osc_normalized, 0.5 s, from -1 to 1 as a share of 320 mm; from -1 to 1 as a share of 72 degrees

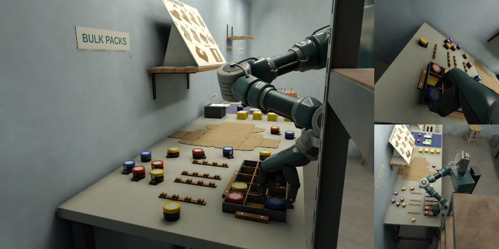R 295 135 41, 2 0 -100, 87 -49 2, 24, tips 15 20 124, 15 72 126, 6 45 63, -10 43 56, -22 42 51. Base. Camera 427 739 367, 11 -97 -23, -99 -11 -3

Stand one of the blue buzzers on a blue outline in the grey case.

[0.001, 0.000, 0.020, 0.000, 0.000, 0.000, 0.34, 0.000, -0.017, 0.000, 0.000, 0.023, 0.000, 0.000, -0.002, 0.016, 0.001, -0.003, 0.010, -0.002, -0.002, 0.008, 0.000, 0.000, 0.000]
